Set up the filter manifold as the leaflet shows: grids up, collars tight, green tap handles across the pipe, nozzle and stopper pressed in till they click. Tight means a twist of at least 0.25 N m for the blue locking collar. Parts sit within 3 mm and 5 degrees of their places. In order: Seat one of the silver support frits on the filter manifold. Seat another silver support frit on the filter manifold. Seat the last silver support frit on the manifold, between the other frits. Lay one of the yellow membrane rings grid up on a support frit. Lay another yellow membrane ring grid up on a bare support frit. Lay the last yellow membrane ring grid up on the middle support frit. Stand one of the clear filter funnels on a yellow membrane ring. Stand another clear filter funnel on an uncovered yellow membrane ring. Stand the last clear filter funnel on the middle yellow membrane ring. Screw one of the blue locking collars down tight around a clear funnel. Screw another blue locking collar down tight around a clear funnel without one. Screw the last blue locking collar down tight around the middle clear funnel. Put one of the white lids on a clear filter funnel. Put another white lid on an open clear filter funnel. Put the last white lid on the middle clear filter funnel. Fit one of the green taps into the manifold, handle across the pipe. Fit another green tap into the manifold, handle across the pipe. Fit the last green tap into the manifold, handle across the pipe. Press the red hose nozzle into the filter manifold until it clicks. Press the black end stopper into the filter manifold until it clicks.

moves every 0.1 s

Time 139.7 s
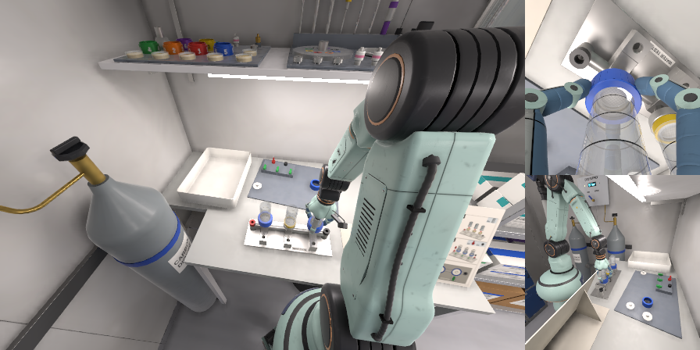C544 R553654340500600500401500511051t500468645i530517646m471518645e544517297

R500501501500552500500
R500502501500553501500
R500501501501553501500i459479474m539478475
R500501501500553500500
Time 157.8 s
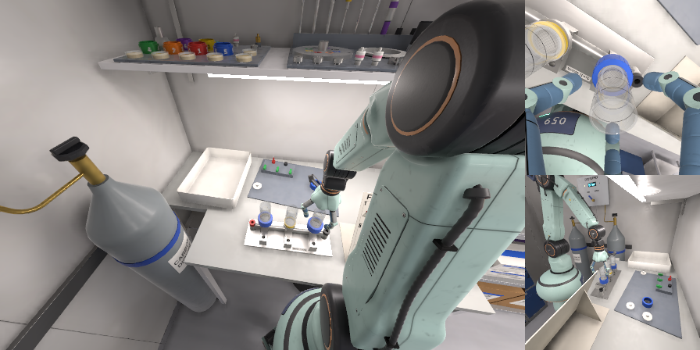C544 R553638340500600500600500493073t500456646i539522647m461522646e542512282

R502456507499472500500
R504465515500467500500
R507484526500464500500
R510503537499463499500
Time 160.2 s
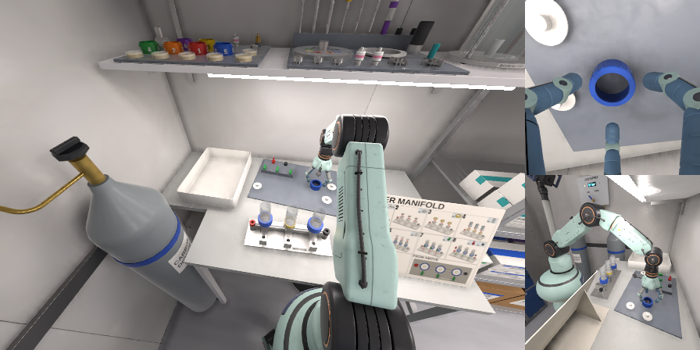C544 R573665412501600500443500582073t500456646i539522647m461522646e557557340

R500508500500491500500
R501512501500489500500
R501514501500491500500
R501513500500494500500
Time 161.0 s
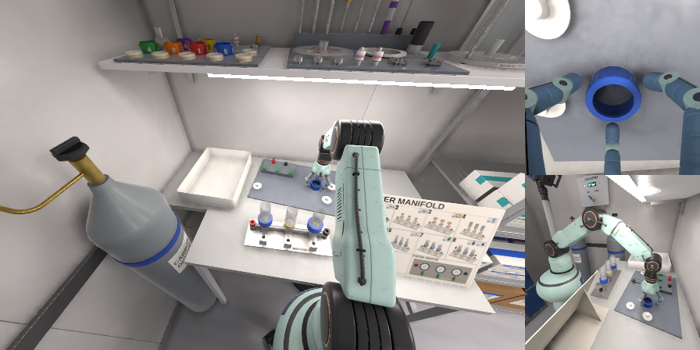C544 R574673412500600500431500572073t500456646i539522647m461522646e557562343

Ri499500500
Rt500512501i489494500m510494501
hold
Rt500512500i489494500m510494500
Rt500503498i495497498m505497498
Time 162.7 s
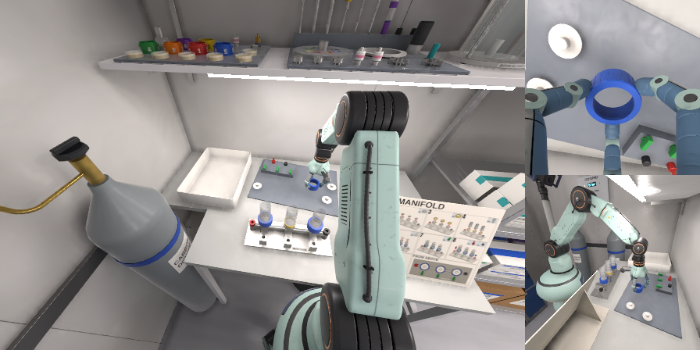C544 R562655395500600501405500533052t500468645i529517646m470517646e551541329

R476468464499461500500
R476469464499460500500
R476469464499459500500
R476468464499456500500
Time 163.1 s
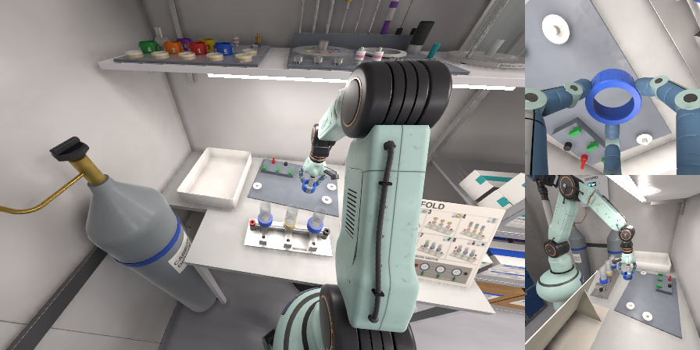C544 R551641379500600501404501472052t500468645i529517646m470517646e545526313

R476469464499456500500
R476470464499458500500
R475471463499459500500
R475472462499460500500
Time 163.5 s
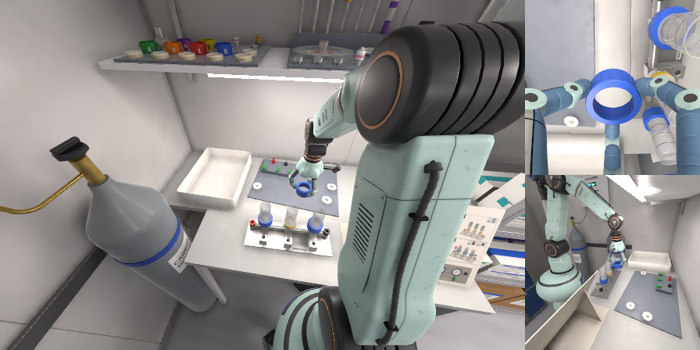C544 R541628363500600501439501421051t500468645i529517646m470517646e540516295

R476478462499464500500
R476484464499467500500
R479492468499472500500
R483501474499478500500
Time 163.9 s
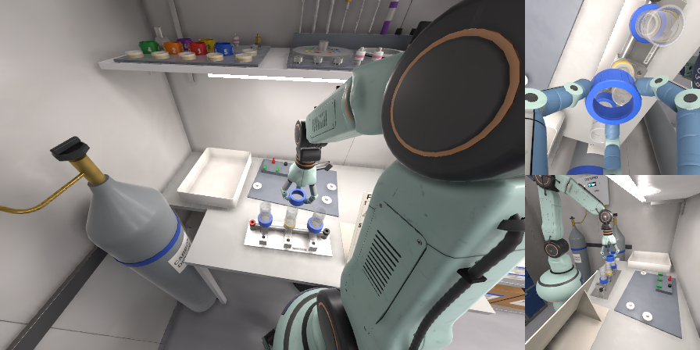C544 R531623348500600501481501402051t500468645i529517646m470517646e539511278

R487507482499485500500
R492509490
R497507495
R499503498
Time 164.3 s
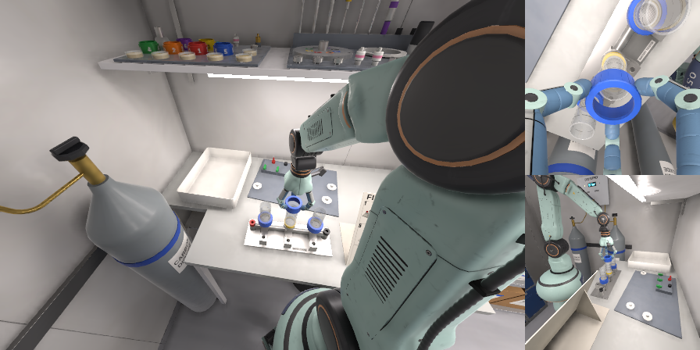C544 R529626343500600500490500400051t500468645i529517646m470517646e538511276

Rt500530486i461476474m540479475
hold
hold
R500503499
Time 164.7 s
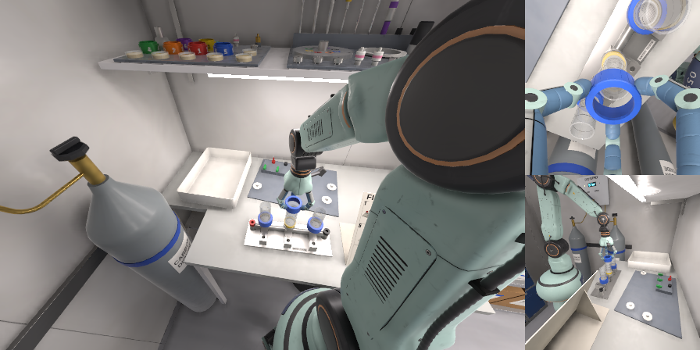C544 R528626344500600500490500400051t500468645i530517646m470518646e538511276

R501509498
R501514499
R500516500
R500516500
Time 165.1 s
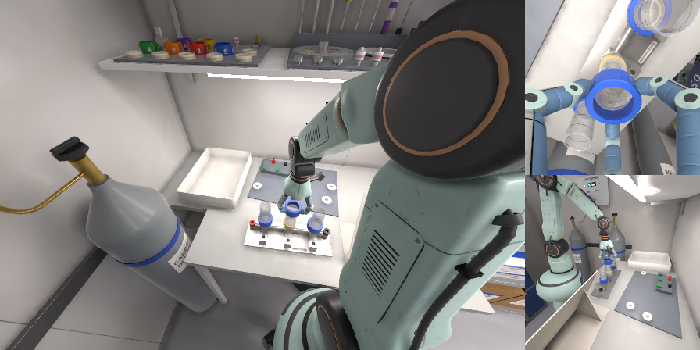C544 R529632343500600500490500400051t500468645i530517646m470518646e538512279

R500514500
R500509500
hold
hold
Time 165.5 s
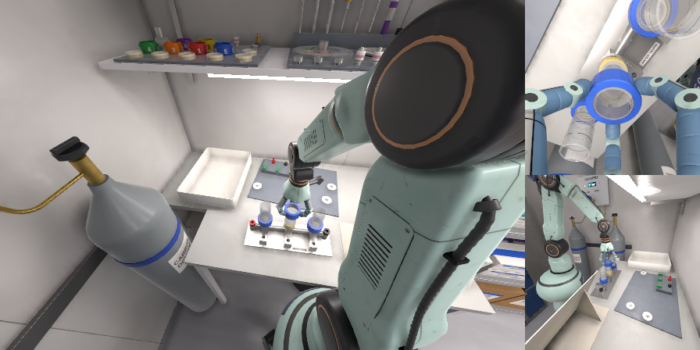C544 R529635343500600500490500400051t500468645i530517646m470518646e537512282

R500502500i460478474m539478475
R500513500
R500526500
R500534501
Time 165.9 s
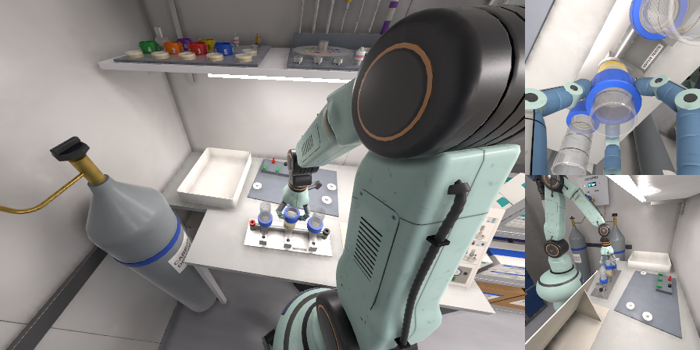C544 R529643343500600500490500400051t500468645i530517646m470517646e536514287

R500534501
R501529500
R501520500500503500500
R500510500500522500500
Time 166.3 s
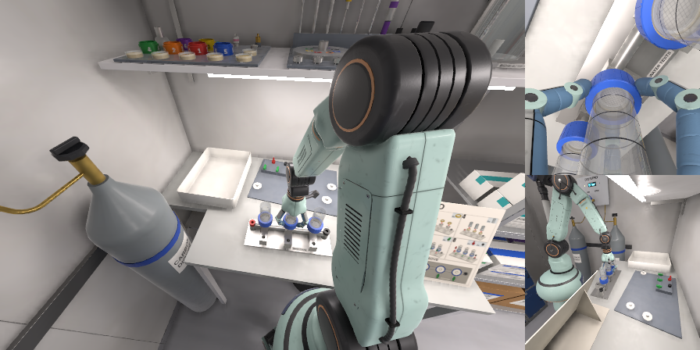C544 R529654344500600499484499401051t500468645i529517645m470517645e535518298

R500503500501541500500
R501501499501550500500
R500501499500552501500
R500501500500552501500
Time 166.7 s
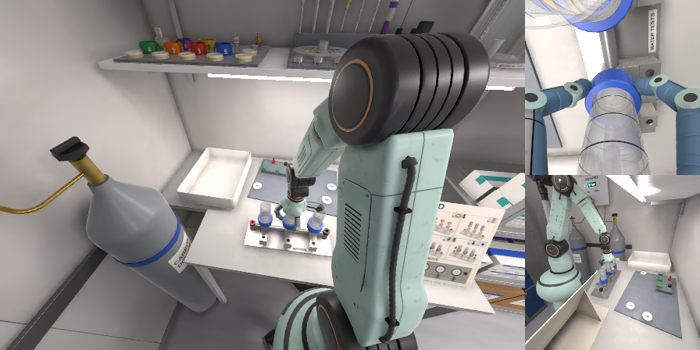C544 R529654344499600500422500437051t500468645i530516645m470517645e535518298

R500501500500553500500
R500501500500553500500
R500501500500552501500
R500501500500552501500
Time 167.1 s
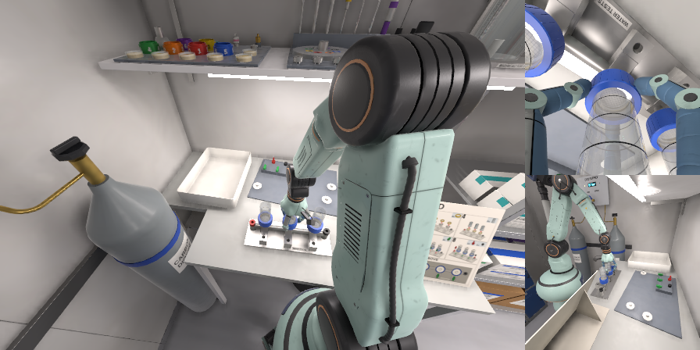C544 R529654343500600501401500511051t500468645i530516645m470517645e535518298

R500501501499552500500
R500501501499552500500
R500501501500552501500
R501501501500552501500i459480475
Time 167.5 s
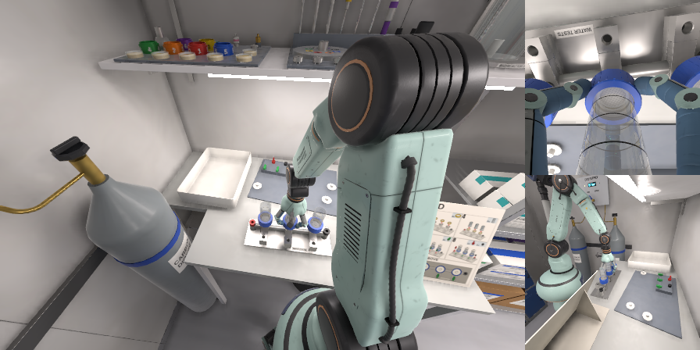C544 R529654343500600500437500577051t500468645i530516645m471518645e535518298

R501501501500552500500
R500501501500553500500
R501501501500552500500
R501501501500552501500
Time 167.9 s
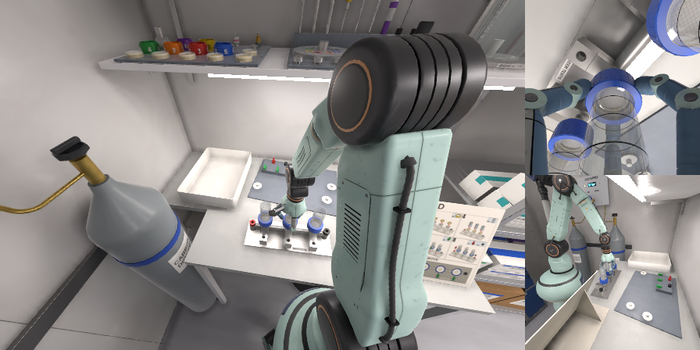C544 R528654343500600500509500600051t500468645i530516645m471517645e535518299

R501501501500552501500
R501501501500553500500
R501501501500552500500i458481474m538478476
R502501501500552500500
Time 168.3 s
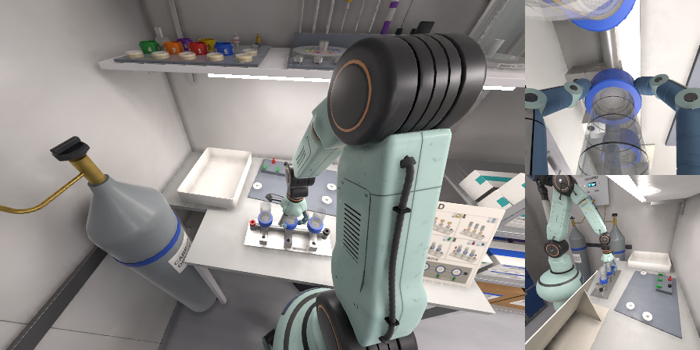C544 R528654343500600500577500564051t500467645i530516645m471517645e535518299

R502501501500553500500
R502501501500553500500
R502501500500553500500
R502501500500552500500
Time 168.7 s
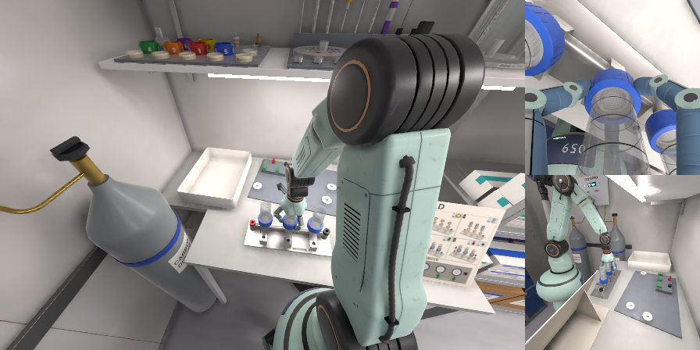C544 R528655344500600500600500491051t500467645i530516645m470516645e535518299

R502501500500552500500
R502501500500551500500
R502501500500553500500
R502501499500552500500
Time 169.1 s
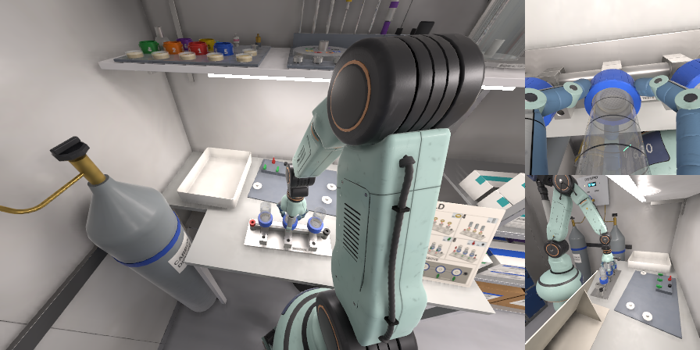C544 R528655344500600500565500424051t500467645i529517645m469516645e535518299

R501501499500549500500i460480475m541480476
R501501499500531500500
R501501499500511500500
hold
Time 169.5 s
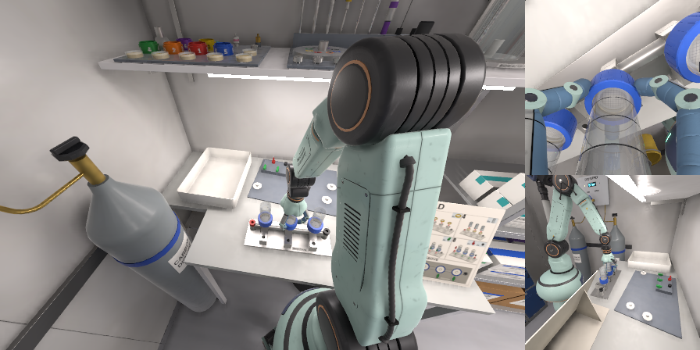C544 R528655344500600500533500406051t500467645i529517645m470517645e535518299

hold
R500500500
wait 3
Rt500526489i464482480m536482481
Rt500511497i483492495m516492495
Rt500499500i500500501m500500501
Rt500497500i502501500m498501500
Rt500496500i503502500m497502500
hold
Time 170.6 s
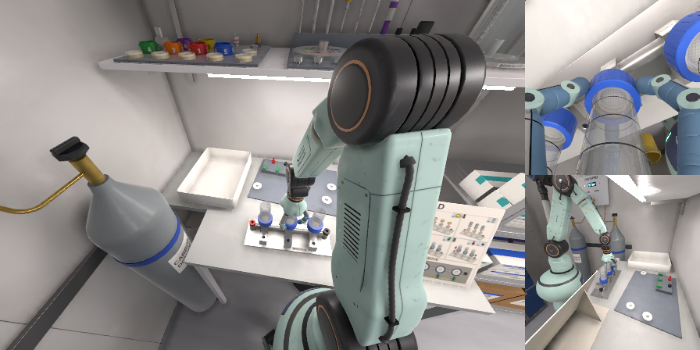C544 R528655344500600500533500406058t500464645i532518646m467518646e534518299

hold
Rt500498500i502501500
R500500500500499500500m499501500
R501500500500482500500t500497501i502501501
R501500499500462500500m499501501
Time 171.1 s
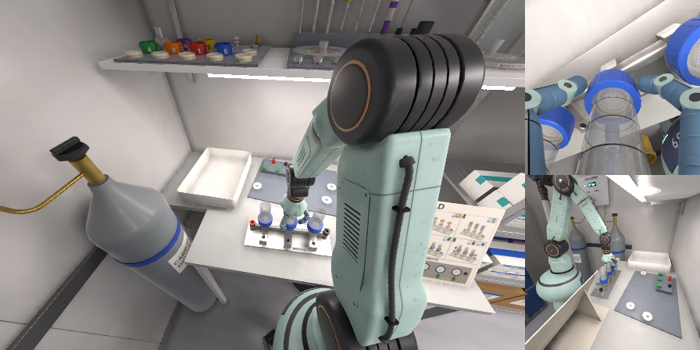C544 R528655344500600500543500410063t500461646i534519646m465519646e535518299

R500501499500451499500
R500501500500449499500i501501500
R500500500500449500500
R500500500500449500500
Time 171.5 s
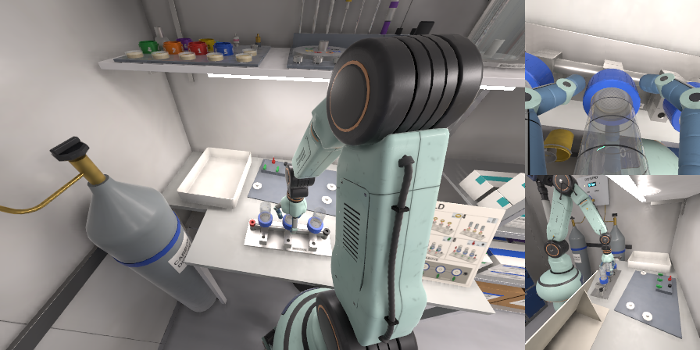C544 R529655343500600500593500464066t500459646i535520647m465520647e534518299

R500500500500449500500
R500500500500449500500
R500500500500449500500
R500500500500448500500
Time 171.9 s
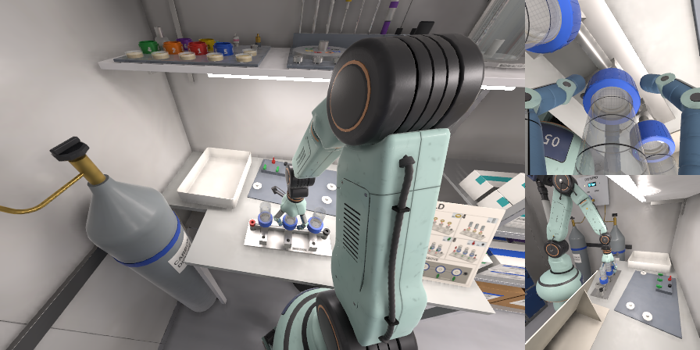C544 R529655343500600500592500539066t500459646i536521647m465520647e534518299

R500500500500448500500
R501500500500449500500
R501500500500448500500
R500500500500449500500
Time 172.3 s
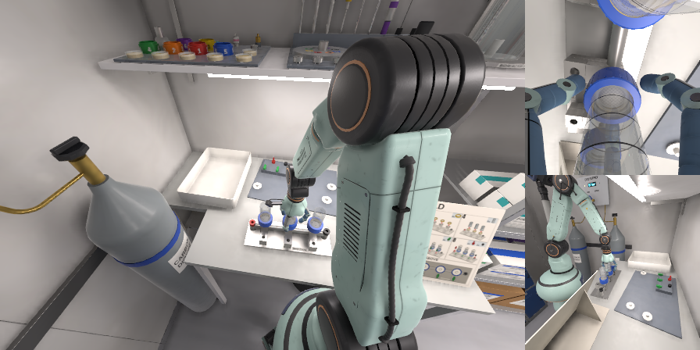C544 R529655343500600500537500593066t500459646i536521647m465520647e535518299

R500500500500448500500
R500500500500449499500
R500500500500449499500
R499500500500449500500
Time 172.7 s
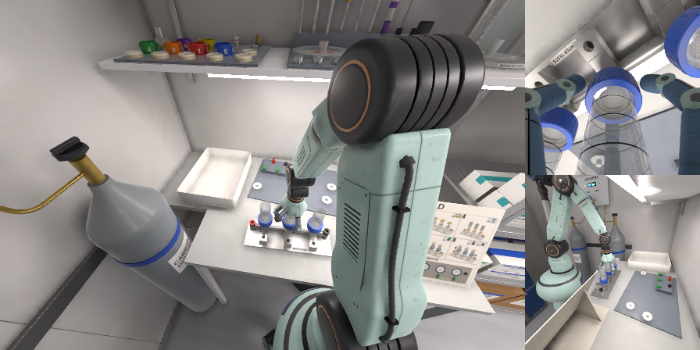C544 R529655343500600500461500592066t500459646i536521647m465520647e534518299

R500500500500449500500
R500500500500448500500
R500500500500449500500
R500500500500449500500
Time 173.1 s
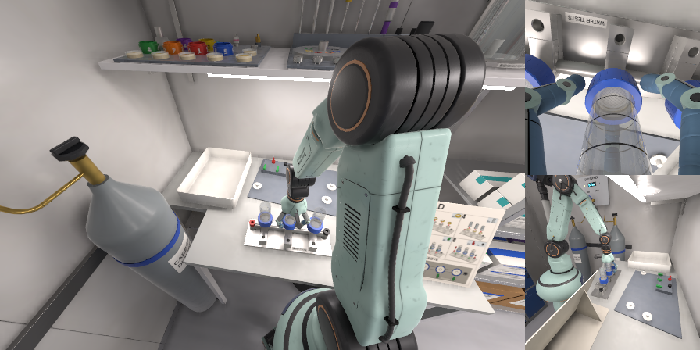C544 R529655343500600500408500539066t500459646i536521647m465520647e535518299

R500500500501448500500
R500500500501448499500
R500500500500449499500
R500500500500448500500
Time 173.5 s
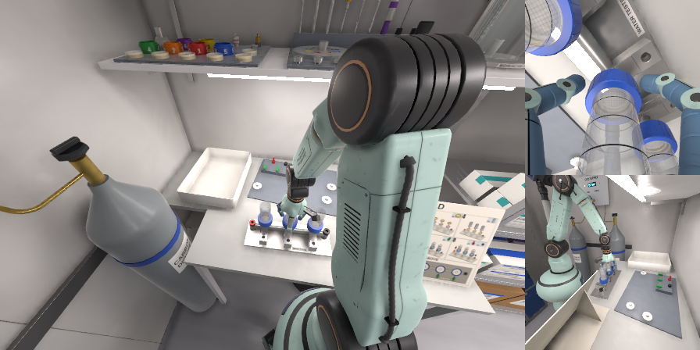C544 R529655344500600500407500462066t500459646i536521647m465520647e534518299

R500500500500448500500
R500500500500449499500
R500500500500449499500
R500500500500451500500
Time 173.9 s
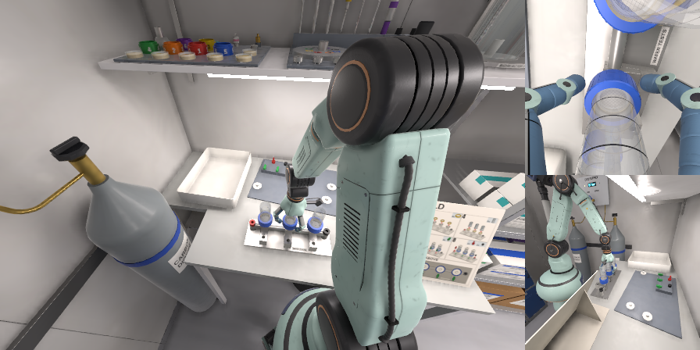C544 R529655343500600500461500408066t500459646i536521647m465520647e534519299

R500500500500467500500
R500500500500486500500
hold
hold
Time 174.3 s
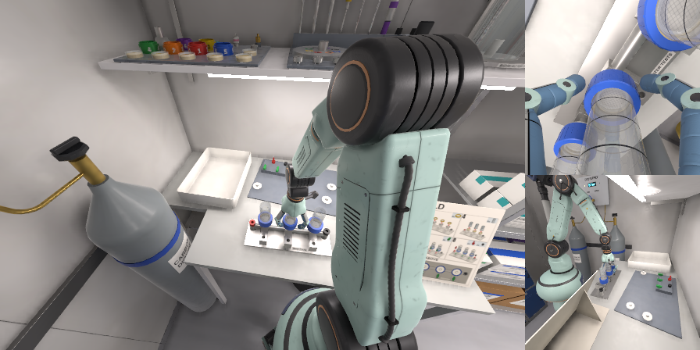C544 R529655343500600499490499400066t500459646i536521647m465520647e534519299

Rt500503500i497498500m503498500
Rt500510500i491495500m505498500
Ri491495500m505498500
Rt500505500i496497500m505497500
Rt500504499i495497499m506496499
Rt500518494i478487491m523486491
Rt500530486i464479479m537479479
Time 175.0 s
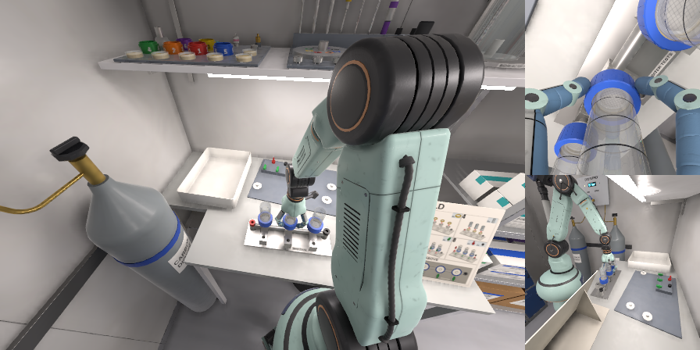C544 R529655343500600500490500401054t500466647i530517647m469518647e534518299

Rt500536482i458476472m542476472
R500500500500501500500t500534483i459477473m541477473
R500500499500517500500m541476473
R500500499500538500500i459477473
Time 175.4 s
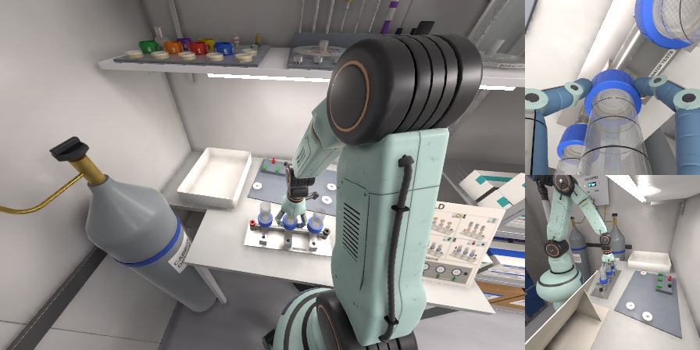C544 R529655344500600500480500402052t500467646i529516646m470518646e534519299

R501499499500549501500
R500499500500552501500
R500500500500552500500
R500500500500553500500
